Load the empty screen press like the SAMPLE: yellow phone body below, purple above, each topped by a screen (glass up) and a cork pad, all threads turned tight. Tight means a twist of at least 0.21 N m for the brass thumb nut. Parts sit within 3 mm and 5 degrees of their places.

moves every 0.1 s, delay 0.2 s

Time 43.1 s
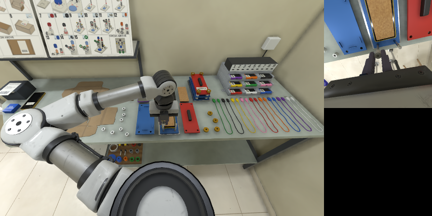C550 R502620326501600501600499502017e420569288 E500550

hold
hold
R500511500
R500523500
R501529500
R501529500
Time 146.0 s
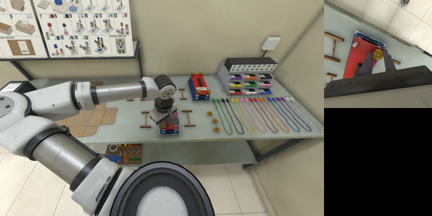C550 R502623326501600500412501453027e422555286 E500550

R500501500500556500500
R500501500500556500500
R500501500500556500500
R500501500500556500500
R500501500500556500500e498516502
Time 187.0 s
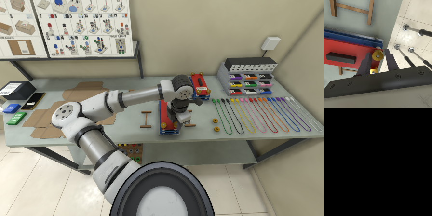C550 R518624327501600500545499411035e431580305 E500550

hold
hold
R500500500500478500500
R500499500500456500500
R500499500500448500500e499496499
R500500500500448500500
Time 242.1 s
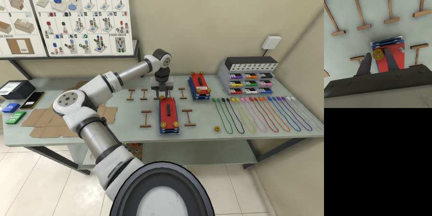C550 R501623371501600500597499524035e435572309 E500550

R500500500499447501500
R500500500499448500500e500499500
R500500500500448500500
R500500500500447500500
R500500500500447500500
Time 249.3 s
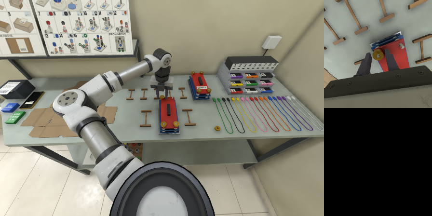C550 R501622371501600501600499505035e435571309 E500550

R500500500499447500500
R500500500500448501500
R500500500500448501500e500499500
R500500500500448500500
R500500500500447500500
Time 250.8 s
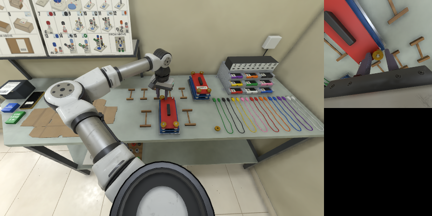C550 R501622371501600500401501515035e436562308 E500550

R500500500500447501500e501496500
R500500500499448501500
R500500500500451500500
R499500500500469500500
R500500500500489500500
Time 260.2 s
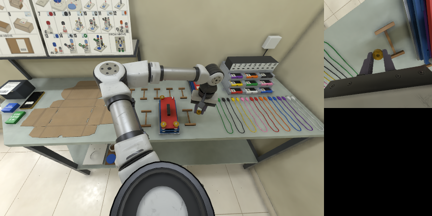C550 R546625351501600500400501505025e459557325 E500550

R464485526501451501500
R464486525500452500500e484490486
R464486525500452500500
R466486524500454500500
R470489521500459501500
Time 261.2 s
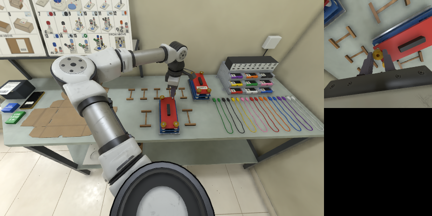C550 R516616372500600500477500403025e447547314 E500550

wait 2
R501501500
R501502500
R501504500
R501505500
R500506500
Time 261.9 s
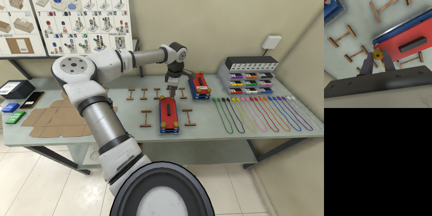C550 R516617372500600501476501403025e447548314 E500550

R500506500
hold
hold
hold
R500502500
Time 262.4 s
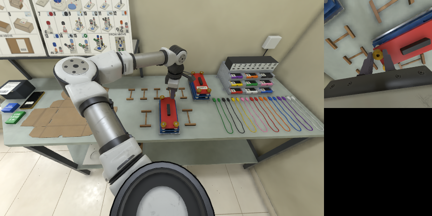C550 R516619372500600501476501403025e447549314 E500550

R500505500
R500506500
R500505500500504500500
R500503500500522500500
R500501500500542500500
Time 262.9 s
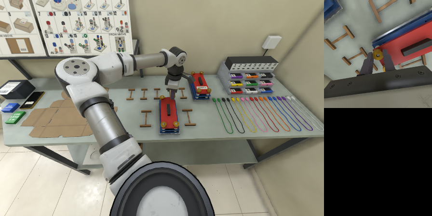C550 R516621372500600501474501403025e447550315 E500550

R500501500500551500500
R500501500500553499500
R500501500500554499500
R500501500500554500500
R500501500500554500500e498514502
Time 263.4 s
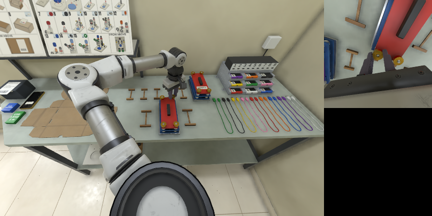C550 R516621372500600501409501459025e446555315 E500550

R500501500500553500500
R500501500499553500500
R500501500499553500500
R500501500500554500500
R500501500500554500500
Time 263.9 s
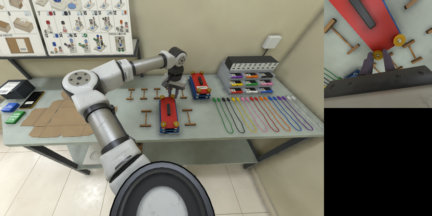C550 R516621372500600501416500555025e445560316 E500550

R500501500500553500500
R500501500500553500500
R500501500499553500500
R500501500499553500500
R500501500500553500500
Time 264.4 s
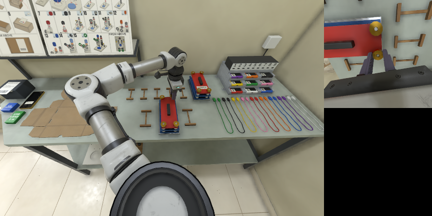C550 R516621372500600501501499600025e444564317 E500550

R500501500500554500500
R500501500500554500500
R500501501500553500500
R500501501500553500500
R500501501500553500500
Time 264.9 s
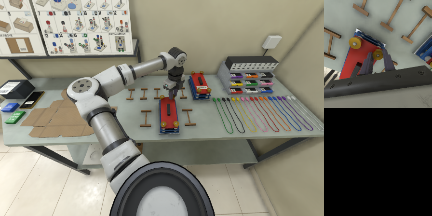C550 R516621372500600501584499554025e444567317 E500550

R500501501500553500500
R500501501500554500500
R500501501500554501500
R501501501500550501510
R501501501500532500500
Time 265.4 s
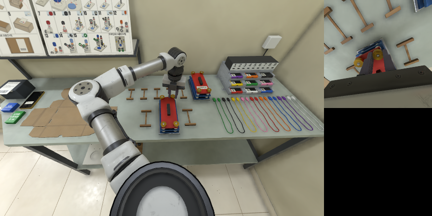C550 R516621372500600501591500458025e444569317 E500550

R501501501500512500500
hold
hold
R499499500500500500500
hold
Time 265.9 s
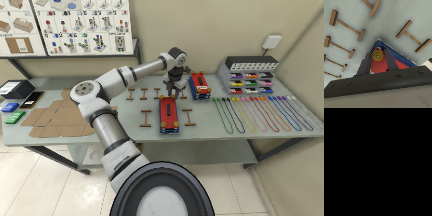C550 R516621372500600501575500434035e444569317 E500550

R500500500
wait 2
R500500500500478500500e501502501
R500500500500456500500
R500500500500448500500
R500500500500448500500
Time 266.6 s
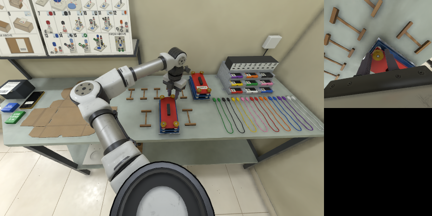C550 R516621372500600501588500452035e444570317 E500550

R500500500500448500500
R500500500500448500500
R500500500500447500500
R500500500500447500500
R499500499500448500500e499498499
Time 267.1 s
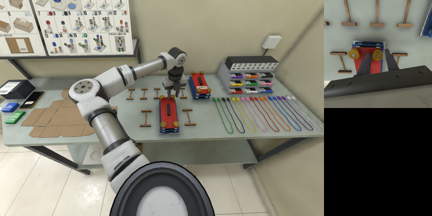C550 R516621372500600501589499546035e444567317 E500550

R499500500500448500500
R500500500500448500500
R500500500500447501500
R500500500500447500500
R500500500501448500500
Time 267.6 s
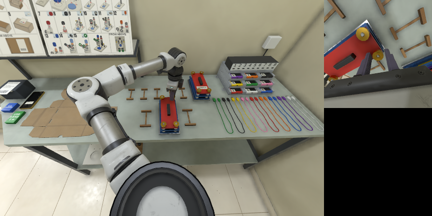C550 R516621372500600500511500599035e444564317 E500550

R500500500501448500500
R500500500500448500500
R500500500500447500500
R500500500500447500500
R500500499500448500500e500496499
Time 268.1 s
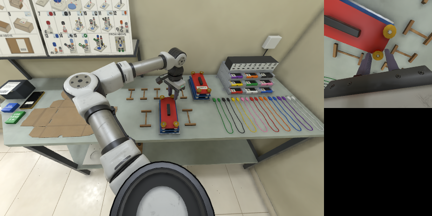C550 R516622372500600500424500565035e445560316 E500550

R500499500500448500500
R500500500500448500500
R500500500500447500500
R500500500500447500500
R500500500500448500500
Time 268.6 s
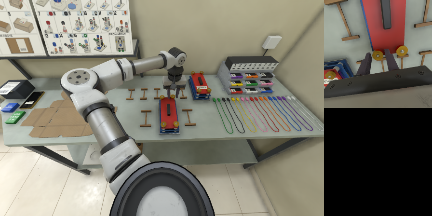C550 R516621372501600500404501473035e445556315 E500550

R500500500500448500500
R500500499500448501500
R500499500500447501500
R500500500500451500500
R500500500500469500500
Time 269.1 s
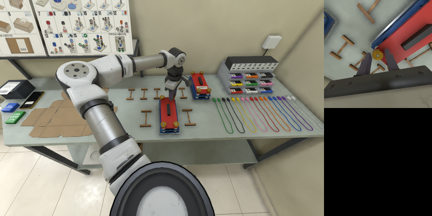C550 R516621372500600501469501405035e447550315 E500550

R500500500500489500500
R500500500
R500500500500500500485
hold
hold
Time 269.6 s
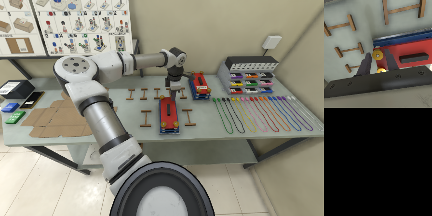C550 R516621372500600501507501400035e447548314 E500550

hold
hold
hold
R500500499500504500500
R500500499500522500492
R500500499500542500500e496513502
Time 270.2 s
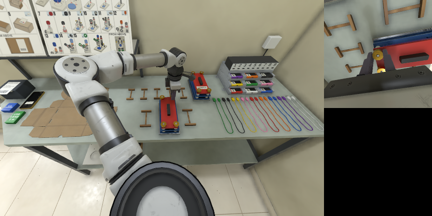C550 R516621372500600501505501400026e447548314 E500550

R500500499500552500500
R500500499500553500500
R500500499499553500500
R500500499499554500500
R500500499500554500500
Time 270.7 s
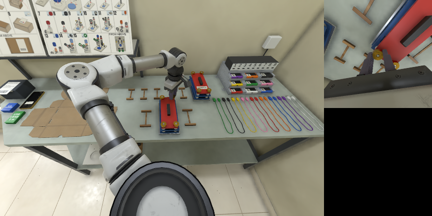C550 R516621372500600501426501433025e446554315 E500550

R500500499499553500500
R500500499499553500500
R500500499499554500500
R500500499500554500500
R500500499500553500500
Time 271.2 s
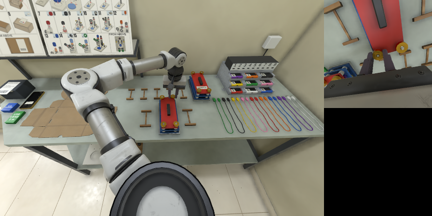C550 R516621372500600501403500526025e445559316 E500550

R499500499499553500500
R499500499499553500500
R499500499499553500500
R499500499499553500500
R499500499499553500500
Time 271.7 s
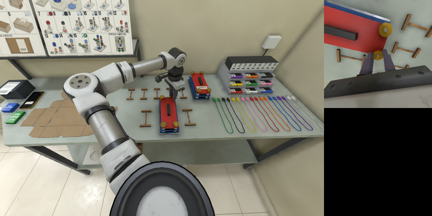C550 R516621372500600501468499595025e444563316 E500550

R499500499499553501500
R499500500500553501500e501508502
R499500500500553500500
R499500500499553500500
R500500500500553501500
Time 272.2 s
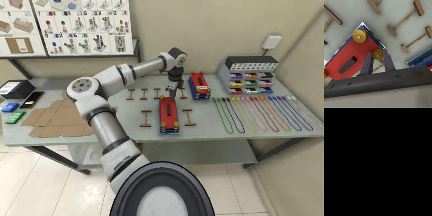C550 R516621372501600501562499579025e444566317 E500550

R500500500500553500500
R500500500500553500500
R500500500500553500500
R500500500500553500500
R500500500500553501500
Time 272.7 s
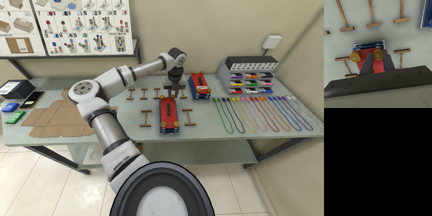C550 R516621372501600501600499491025e444569317 E500550

R500500500500549501510
R500500500500531500500
R500500500500512500500
R500500500500503500500
hold
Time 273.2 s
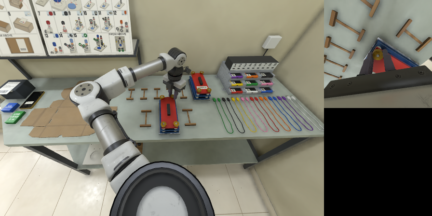C550 R516621372501600501572500431029e444570317 E500550

hold
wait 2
R500500500500478500500
R500500500500456500500e500500500
R500500500500448500500
R500500500500448500500
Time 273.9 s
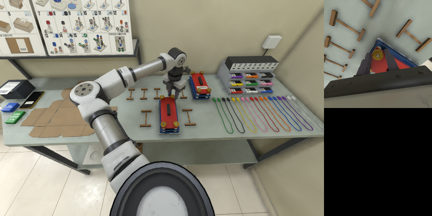C550 R516622372500600501585500448035e444570317 E500550

R500500500500448500500
R500500500500448500500
R500500500500447500500
R500500500500447500500
R500500500500448500500
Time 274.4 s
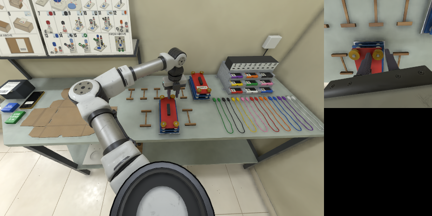C550 R516621372500600501591499541035e444567317 E500550

R500500500500448500500
R500500500500447500500e500498500
R500500500500447500500
R500500500500448500500
R500500500500448500500
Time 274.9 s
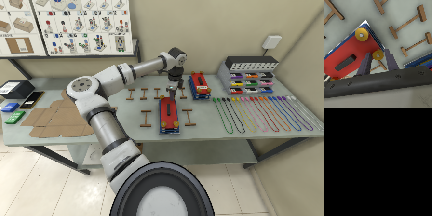C550 R516622372500600500516500599035e444565317 E500550

R500500500500448500500
R500500500501447500500
R500500500501447500500
R500500500500448500500
R500500500500448500500
